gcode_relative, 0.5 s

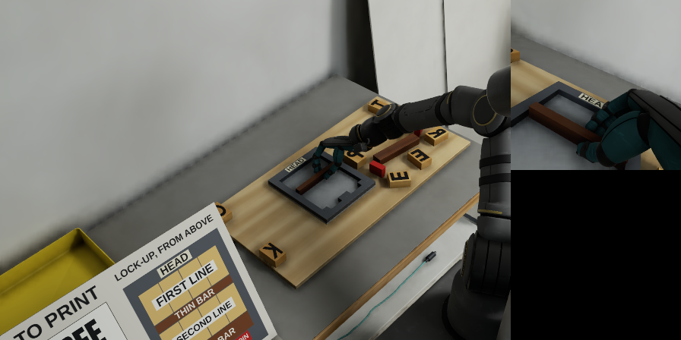R 559 -93 35, 5 49 -87, 100 4 8, 15, tips 13 25 105, 18 53 105, 4 53 105. Base. Camera -239 719 1082, 59 -45 -67, -67 -74 -9

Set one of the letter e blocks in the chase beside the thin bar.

G91 G1 X-16.0 Y-23.8 Z40.2 A-3.6 B0.7 C-1.6 S44.3
M100 (thumb) -0.2 -15.4 0.0
M100 (index) 0.0 15.9 0.0
M100 (middle) 0.0 16.4 0.0
